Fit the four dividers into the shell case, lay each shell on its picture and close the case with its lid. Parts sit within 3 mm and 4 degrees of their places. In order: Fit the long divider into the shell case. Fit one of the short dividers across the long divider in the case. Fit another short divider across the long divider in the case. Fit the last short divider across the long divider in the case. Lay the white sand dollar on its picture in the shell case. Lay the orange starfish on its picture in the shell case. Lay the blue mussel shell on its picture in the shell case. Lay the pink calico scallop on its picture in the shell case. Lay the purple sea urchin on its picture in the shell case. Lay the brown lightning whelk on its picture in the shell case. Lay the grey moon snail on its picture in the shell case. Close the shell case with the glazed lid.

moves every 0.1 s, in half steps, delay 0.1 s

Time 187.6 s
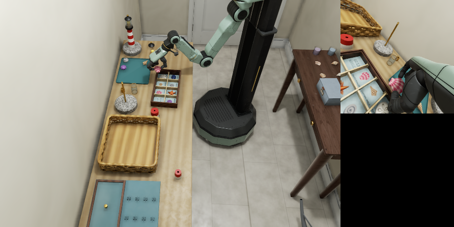C552 R478849618500600500404500472027t522524630i522588630m508554576r486552568e563853650

R500492500t501507497e500490500
R500476500e502474501
R500460500e500460500
R500450500e496456499
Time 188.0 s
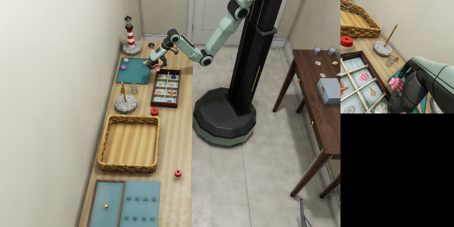C552 R478842618500600500404500472027t523524629i522588630m508554576r486552568e563848650

R500448500e494456498
R500456500e498458499
R498458499e500458500
R500462500e502460501
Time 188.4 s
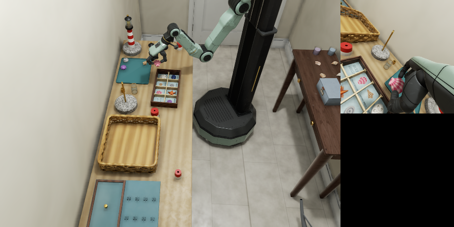C552 R478833618500600500404501472027t523524629i522588630m508554576r486552568e562838649

R500470500e508464503
Re509480504
hold
hold
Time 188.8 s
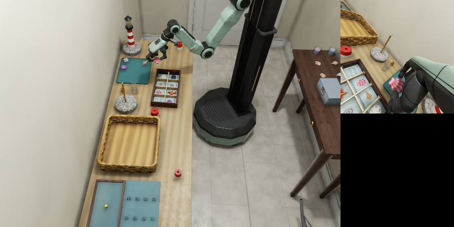C552 R478829618500600500404500472027t523524629i522588630m508554576r486552568e563833650

hold
R500498500
hold
R503504492499492502500
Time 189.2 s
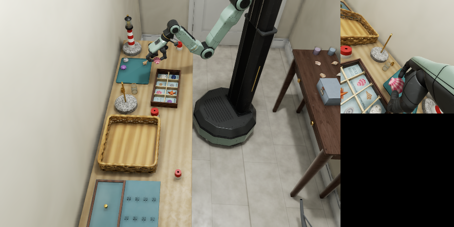C552 R478829618500600500404500472027t523524629i522588630m508554576r486552568e563833650

R508508481496482502500
R512512472494474501500
R515516464493468503500
R516520460493464503500
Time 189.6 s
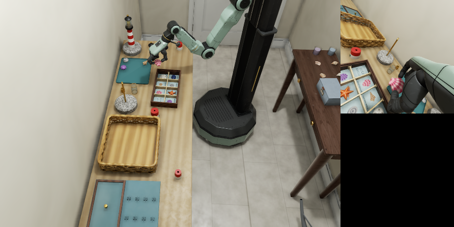C552 R481832612499600497411498454027t523524629i522588630m508554576r486552568e565834651

R516520460492462501500
R516522460492462501500
R515524462491464499500
R516528460493464495500
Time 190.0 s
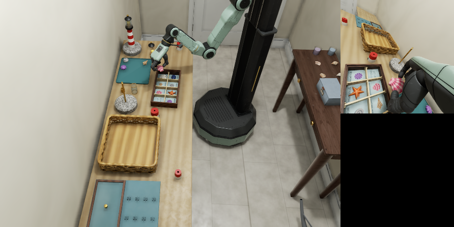C552 R484837603500600491428494431027t523524629i522588630m508554576r486552568e567835652

R513530460495462494500
R513532460494464491500
R513534460495464489500
R512536459496464488500
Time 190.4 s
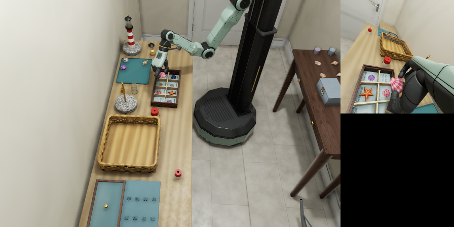C552 R488845593511599490453496412027t523524629i522588630m508554576r486552568e564833650

R511538461498466486500
R511542461499466484500
R512542462499466484500
R512546462498466486500
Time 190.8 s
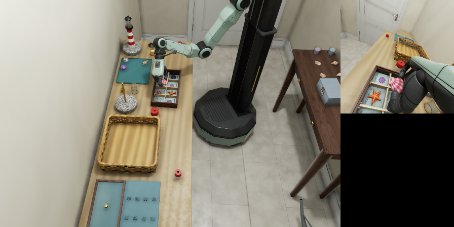C552 R491854584525597494478500403027t523524629i522588630m508554576r486552568e557829646

R511552464499468487500
R507554476500480493500
R501550491500494497500
R501532498
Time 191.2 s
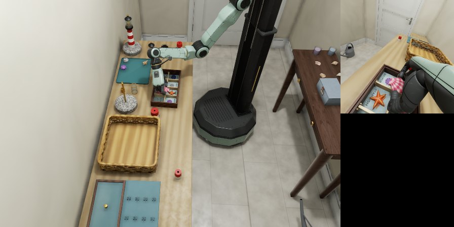C552 R493864580531595497490500400027t523524629i522588630m508554576r486552568e552825643

hold
hold
hold
hold
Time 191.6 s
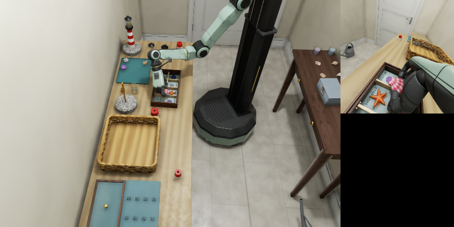C552 R493866580531595497490500401027t523524629i522588630m508554576r486552568e553825643

R499506502502494501500
R497514500504490501500
R497518500504490501500
R497518500503490502500
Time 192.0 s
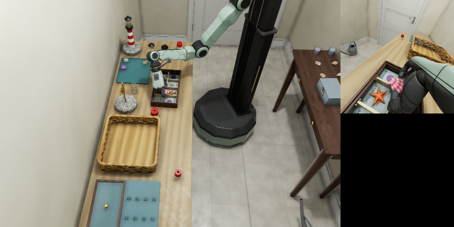C552 R492869580530595502497503400027t523524629i522588630m508554576r486552568e551824642

R497516500503494502500
R500514500
hold
hold
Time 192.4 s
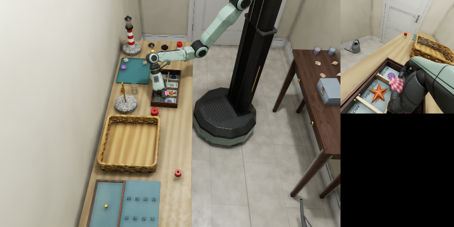C552 R492871580529596503498504400027t523524629i522588630m508554576r486552568e551823641

hold
Rt499503499i500497500
Rt501500500i500499500
Rt500499500i500501500
hold
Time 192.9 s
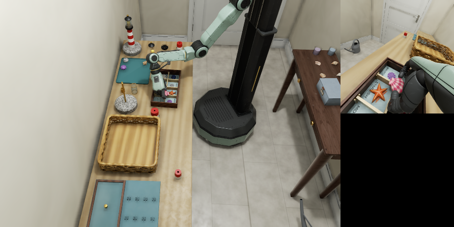C552 R492871580529596503498504400028t523524629i522588631m508554576r486552568e551823641

Rt499498500i500501500
Rt499497502i499502502m500499502r500499502
Rt499497504i499503504m500499507r500498506
Rt499498503m500498509r501497508
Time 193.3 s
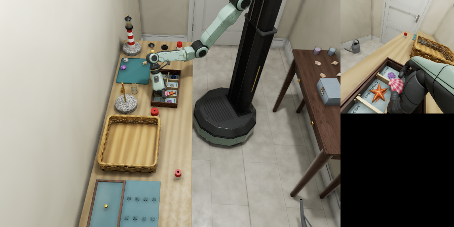C552 R492871580529596503498504400031t522521630i521590632m508553577r486551569e551823641

R500496500m500499508r501498508
R500486500m500500506
R500470500
R500456500m500501502r500500501
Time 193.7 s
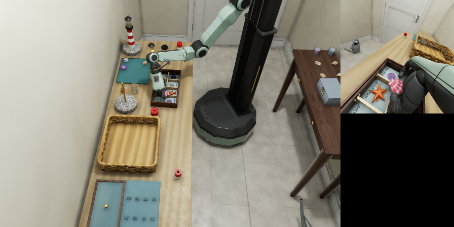C552 R492869580529596503498504400033t521520633i521592635m508552587r487548578e551823641

R500454500m500501502r500500501
R500462500
R500474500r500500501
R500488500
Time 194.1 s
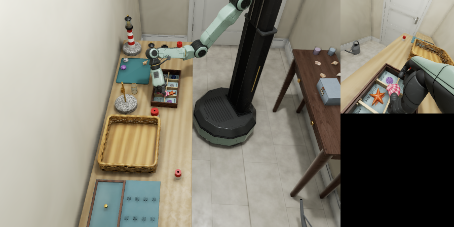C552 R492859580529596503498504400033t521520633i521592635m508553589r487548579e549822640

hold
hold
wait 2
Rt507515502i504494503
Rt508524500
